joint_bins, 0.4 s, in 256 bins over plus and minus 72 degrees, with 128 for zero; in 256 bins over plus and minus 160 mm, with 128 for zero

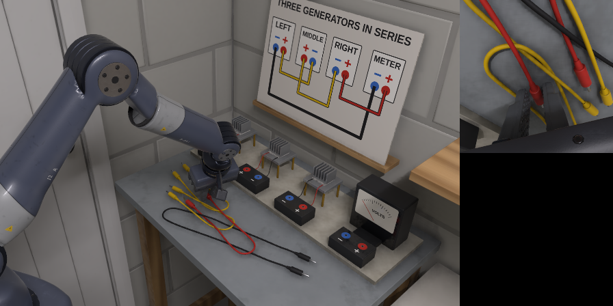R joints 33 55 74 28 50 -96, 559 -226 15, 26 27 -93, -71 71 0, 18. Torso joints 526. Camera -298 -570 760, 79 26 -56, 32 -95 0

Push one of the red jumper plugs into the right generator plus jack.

128 128 128 128 128 128 0 128
